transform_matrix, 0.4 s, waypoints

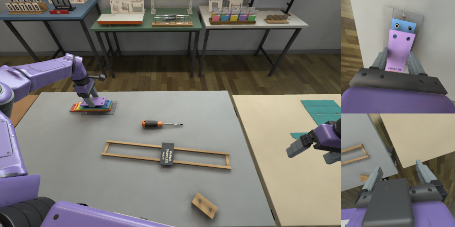R 380 -360 1019, 0 0 -100, 0 -100 0, 94. L 573 506 882, 0 0 -100, -98 -20 0, 54. Base. Camera 124 14 1449, 61 12 -79, 19 -98 0
right matrix: 1.000 0.001 0.000 0.380 0.001 -1.000 0.001 -0.360 0.000 -0.001 -1.000 1.019; gripper: 0.094
left matrix: 0.203 -0.979 -0.004 0.573 -0.979 -0.203 0.003 0.506 -0.004 0.003 -1.000 0.882; gripper: 0.054
base: 0.000 0.000 0.000

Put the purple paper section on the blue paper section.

left matrix: 0.203 -0.979 -0.005 0.576 -0.979 -0.203 0.003 0.495 -0.004 0.004 -1.000 0.880; gripper: 0.044
